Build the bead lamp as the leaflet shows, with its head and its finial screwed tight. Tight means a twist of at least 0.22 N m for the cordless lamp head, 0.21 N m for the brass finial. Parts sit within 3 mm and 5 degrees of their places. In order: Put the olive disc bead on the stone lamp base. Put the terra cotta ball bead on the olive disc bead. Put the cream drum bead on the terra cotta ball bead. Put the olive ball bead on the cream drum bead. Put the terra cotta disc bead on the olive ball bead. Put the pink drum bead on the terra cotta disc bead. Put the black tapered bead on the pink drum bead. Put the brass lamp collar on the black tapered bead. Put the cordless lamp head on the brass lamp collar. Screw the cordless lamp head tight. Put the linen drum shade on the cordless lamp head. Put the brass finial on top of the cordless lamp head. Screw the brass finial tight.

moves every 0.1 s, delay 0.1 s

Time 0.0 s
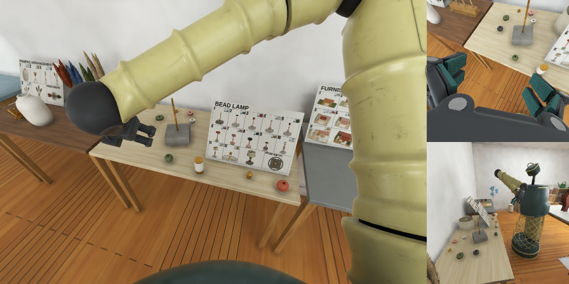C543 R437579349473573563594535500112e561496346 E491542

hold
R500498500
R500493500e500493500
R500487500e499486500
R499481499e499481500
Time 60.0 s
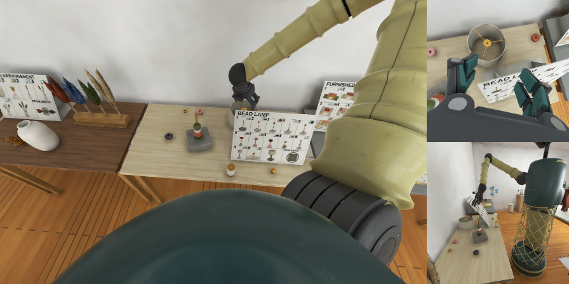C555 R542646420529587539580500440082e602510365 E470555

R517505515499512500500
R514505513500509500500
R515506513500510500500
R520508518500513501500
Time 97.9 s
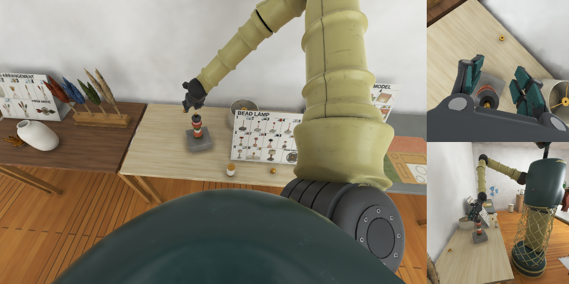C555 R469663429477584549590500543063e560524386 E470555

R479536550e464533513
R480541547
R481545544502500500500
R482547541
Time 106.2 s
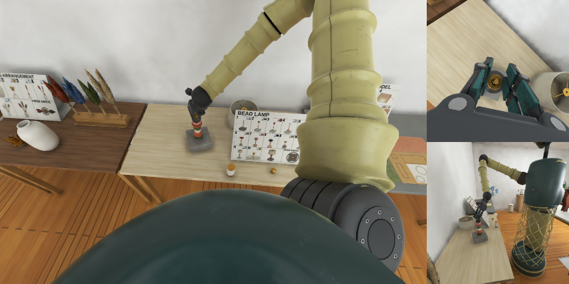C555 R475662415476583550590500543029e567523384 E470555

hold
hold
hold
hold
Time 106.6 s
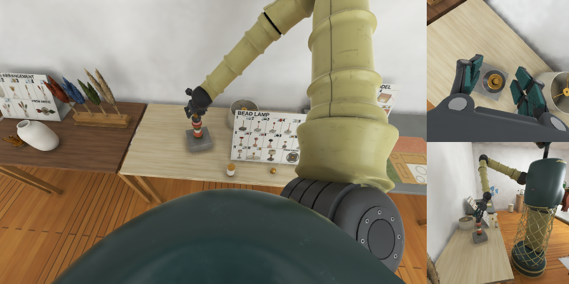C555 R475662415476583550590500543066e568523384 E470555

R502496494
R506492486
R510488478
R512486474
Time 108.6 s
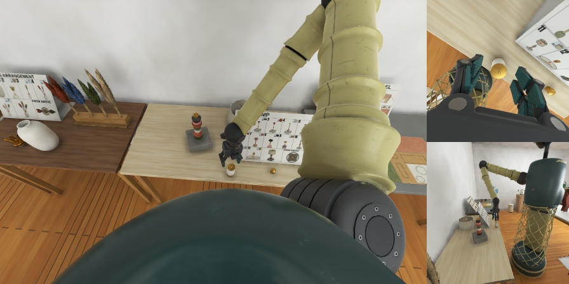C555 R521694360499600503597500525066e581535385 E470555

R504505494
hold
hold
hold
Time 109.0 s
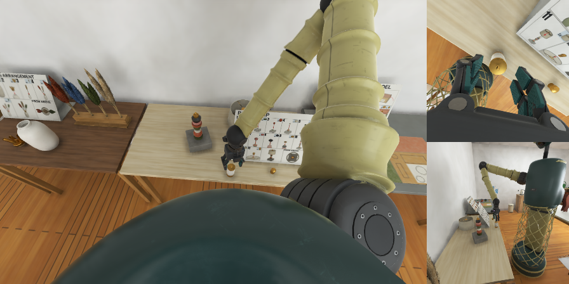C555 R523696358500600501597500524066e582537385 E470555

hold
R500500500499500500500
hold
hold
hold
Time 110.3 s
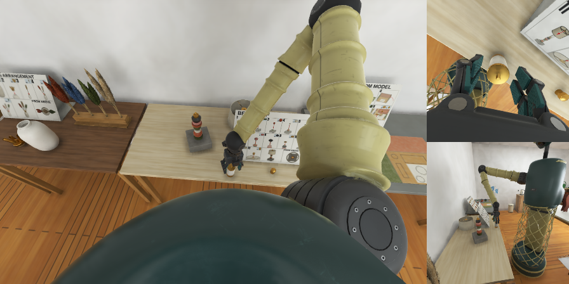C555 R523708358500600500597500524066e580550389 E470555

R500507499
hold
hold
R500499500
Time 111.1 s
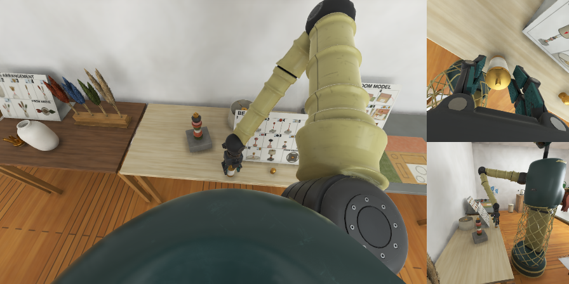C555 R523710358500600500597500524045e580551389 E470555

hold
hold
R499491501500499500493
R498482502500498500500
R494473507500493500500e484465497
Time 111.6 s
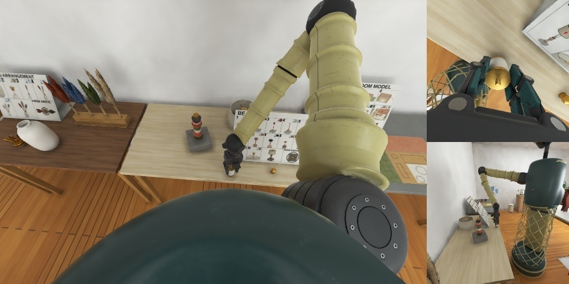C555 R523708358500600500597500525040e580547388 E470555

R490466513500487500500e468453495
R484461521500481499500e457440493
R481459526500476499500e457441488
R481460527500475499500e451442484
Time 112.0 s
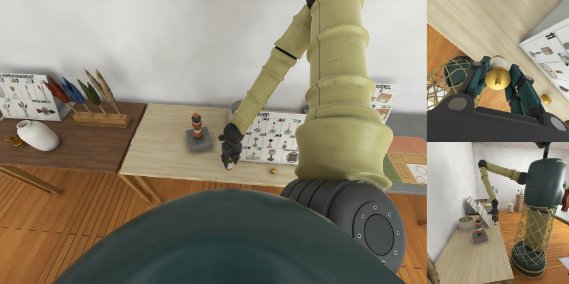C555 R519695363499600500591501541040e570531386 E470555

R483463526500476500500e457448482
R483465525500478500500e468456481
R483468523500478500500e479466482
R484470523500478500500e505480487
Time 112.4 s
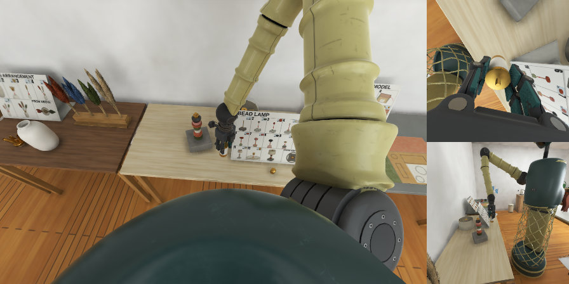C555 R510677376500600500568500573040e552506377 E470555

R484471524500477500500e527491492
R483470528500475500500e535499495
R480469530500472500500
R477469532500469500500
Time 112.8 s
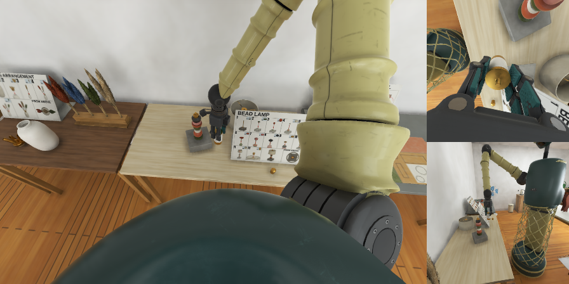C555 R504666385500600500542500591040e561503375 E470555

R476470533500468500500
R476472534500469501500
R477474533500469501500
R478477532500470500500
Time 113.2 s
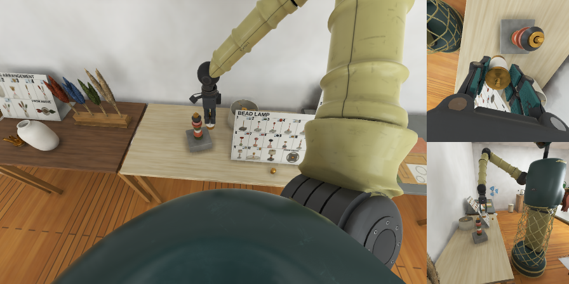C555 R494653400500600500497500600040e572507375 E470555

R479479530501472500500
R482482525501476500500
R486485520500481501500
R490490514500486501500
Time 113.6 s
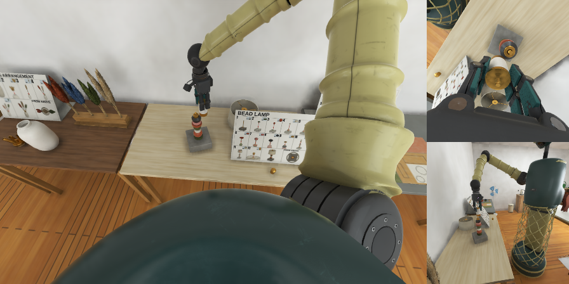C555 R485644412501600500457500590040e573512377 E470555

R493494510500490500500
R495496505
hold
R500499499501500500500
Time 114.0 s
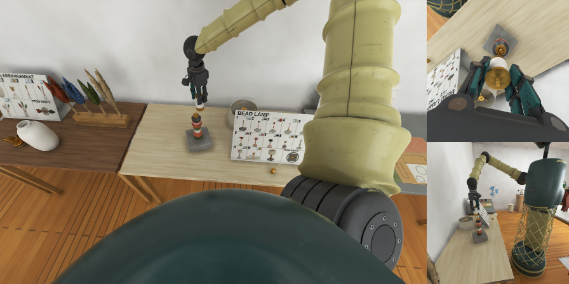C555 R482641417500600500443501582040e573514379 E470555

hold
hold
R495500496
R490500492e490495500
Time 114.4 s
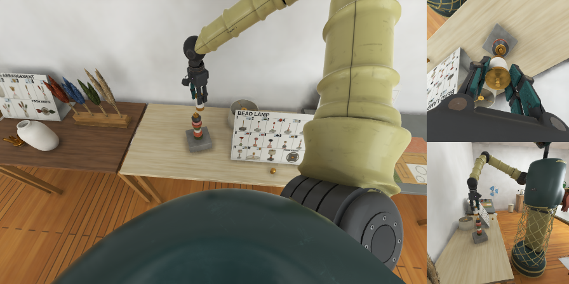C555 R482641417500600500443500582040e572514379 E470555

R487500490
R487501490
R491505493
R496506497
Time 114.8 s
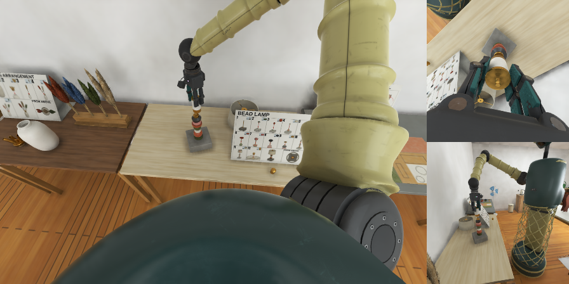C555 R477641414500600500443500582040e568513379 E470555

R499504499
R499501499
hold
hold
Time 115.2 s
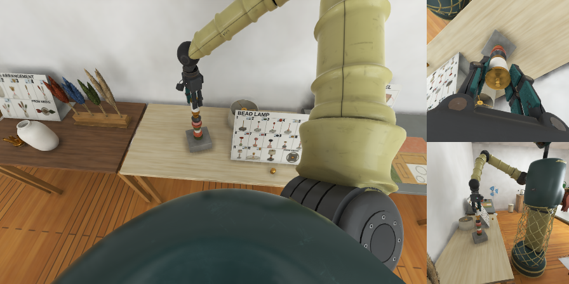C555 R476644413500600500443500582040e566513380 E470555

hold
R500501500
R500503500
R500504499
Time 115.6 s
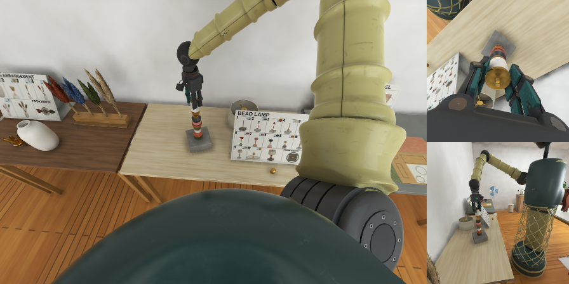C555 R476644413500600500443500582040e566513380 E470555

R499504499
R500504499
R500503500
R500503499
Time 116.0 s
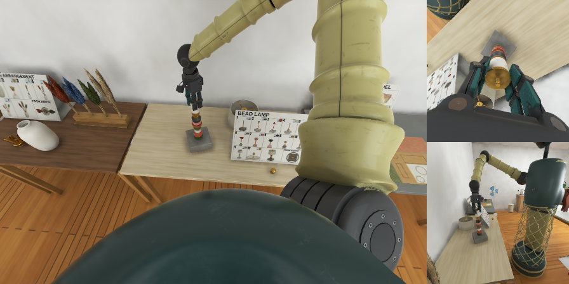C555 R476646413500600500443500582040e565514380 E470555

R500503499
R500504499
R500499500
hold
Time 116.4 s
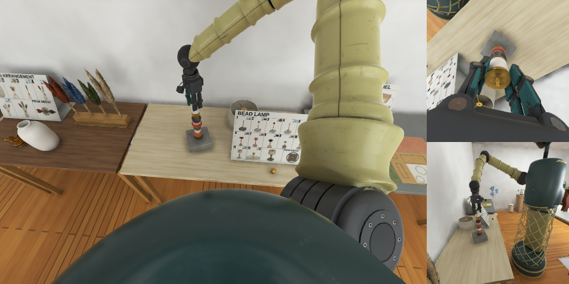C555 R476646413500600500443500582040e565515381 E470555

hold
hold
hold
hold
R500499499500510500500
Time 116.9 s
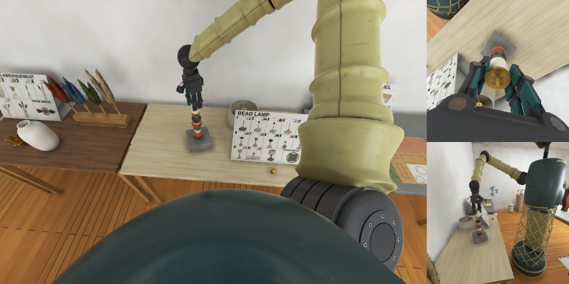C555 R476646413500600500443500582040e565515381 E470555

R500499499500523500500
R500499499500535500500
R500499499500545500500e482484494
R500499499500550499500
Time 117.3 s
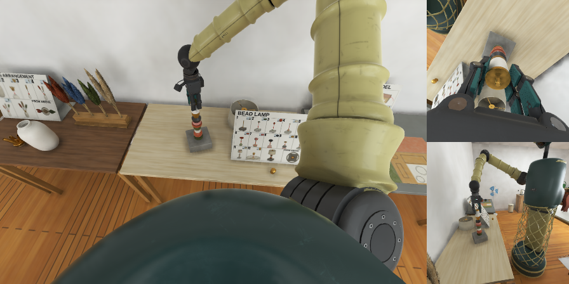C555 R476646413499600500480500598040e561510379 E470555

R500499499500550499500
R500499500500550499500e474480491
R500499500500551499500
R500499500500550499500
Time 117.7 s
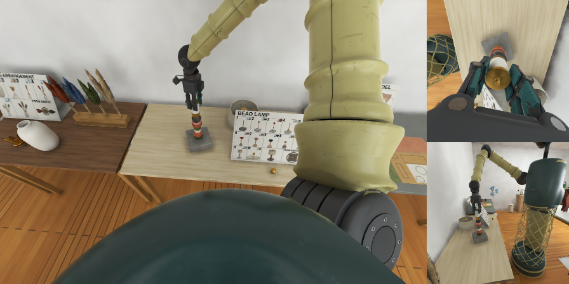C555 R476647413499600500545500590040e553504376 E470555

R500499500501550499500e468481487
R501499500501550499500e464480485
R501499500501550499500
R501499500501550498500e462483485
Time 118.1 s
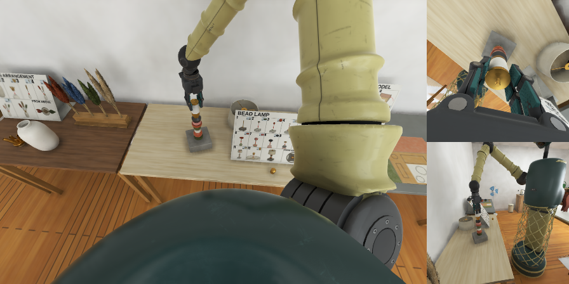C555 R476647413499600499594501534040e541497372 E470555

R501499500500550498500
R501499500500550498500e461487484
R501499500500551498500
R501499500500551498500
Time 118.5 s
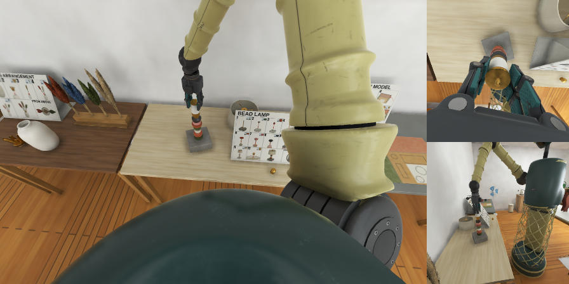C555 R476647413498600499592501460040e528491366 E470555

R501499500500550498500
R501498500500550498500e477496490
R501498500500550498500e490499496
R501499500499550498500e497500499
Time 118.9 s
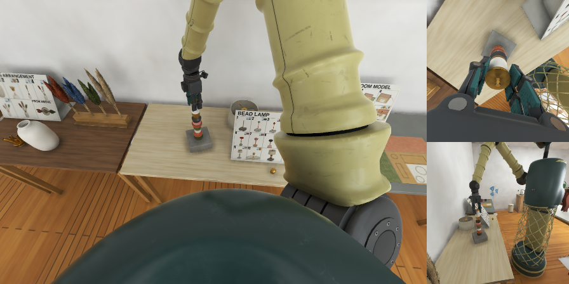C555 R476647413499600501529501404040e516488360 E470555

R501498500499547499500e499501500
R501498500499529499500
R501498500499510499500
hold
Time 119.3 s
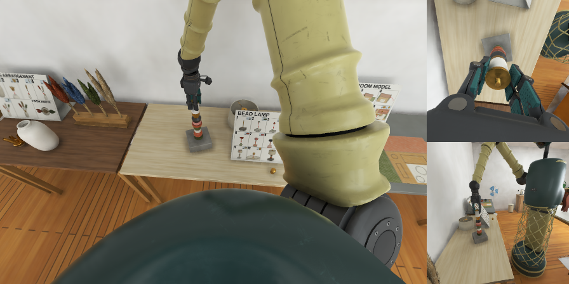C555 R476647413500600500476500403040e514488360 E470555

hold
R500499500500500500500
hold
hold
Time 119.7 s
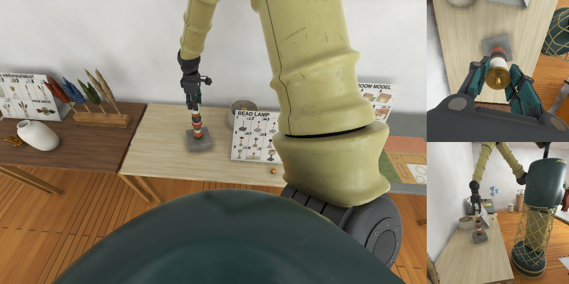C555 R476647413500600500474500403040e514488360 E470555

hold
R500499500500500500500
hold
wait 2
R501499500500487500514e518503508
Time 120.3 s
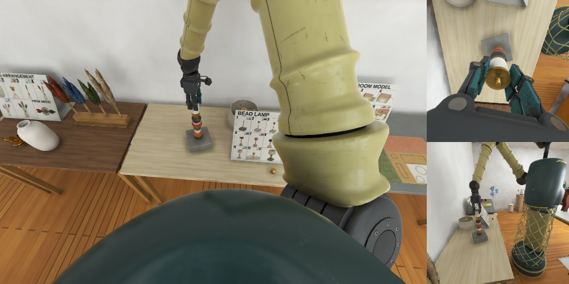C555 R476647413500600500473500404040e514488360 E470555

R501499499499474500513e537507516
R502499500499463500500e544510519
R501500500500455500500
R499500499500451501500
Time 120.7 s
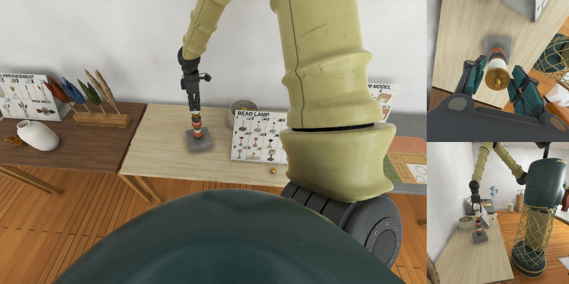C555 R476647413500600500516500401053e525491365 E470555

R498500498500448501500
R499500499500447500500
R500501500500447500500
R500500501499448500500e532519513
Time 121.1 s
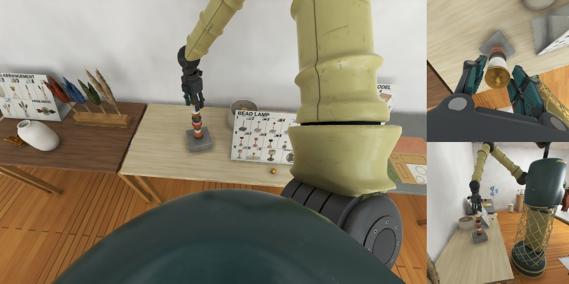C555 R476647413500600500581500441053e541497372 E470555

R500500500499448500500
R499500499500447501500
R499500499500447501500e526520509
R500500499500447500500
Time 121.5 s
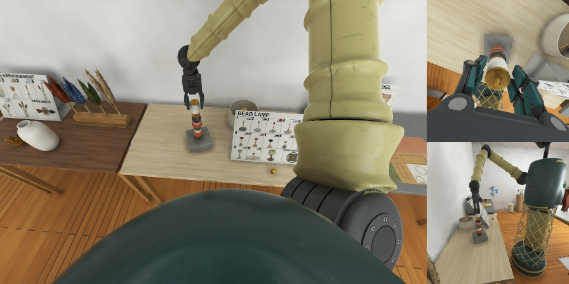C555 R476647413500600500599500517053e555506377 E470555

R500500499499447500500
R499500500499447500500
R499500500500447500500
R499500499500447501500e515515505
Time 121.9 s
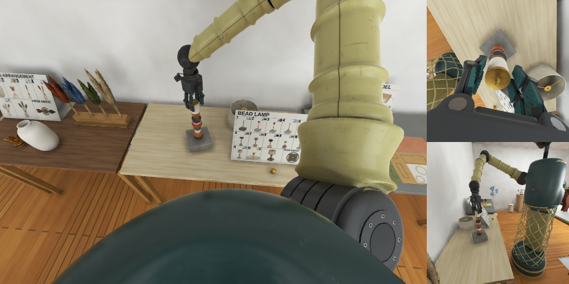C555 R476647413500600500556500583053e564514381 E470555

R500500499499448501500
R500499499499448500500
R500500500500447500500
R499500500500447500500
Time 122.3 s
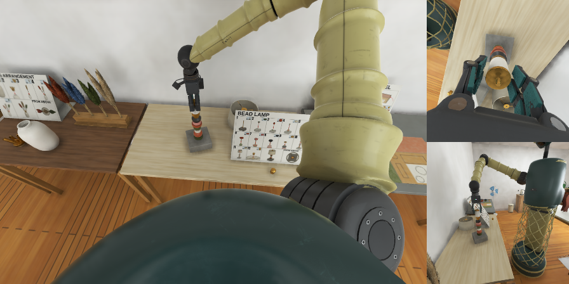C555 R476647413500600500480500598053e571521383 E470555

R499500499500447500500
R500500499500447500500
R500500499499447500500
R499500500499448500500
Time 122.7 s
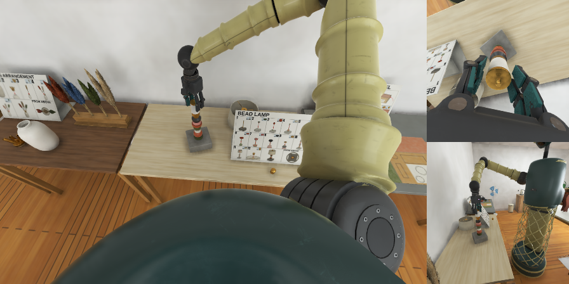C555 R476647413500600500416500554053e575527384 E470555

R499500500500449500500
R499499500500449501500
R500500499499450501500
R500500499500450500500
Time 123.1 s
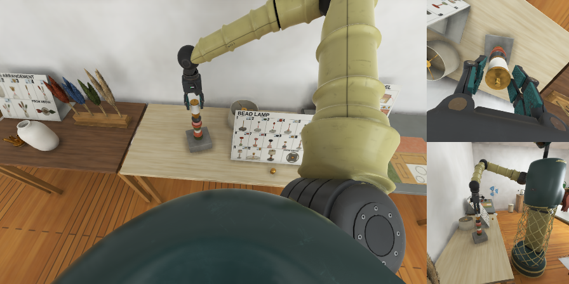C555 R476647413500600500402500480053e578532385 E470555

R500500499500450500500
R499500499500460500500
R499500500500481500500
hold
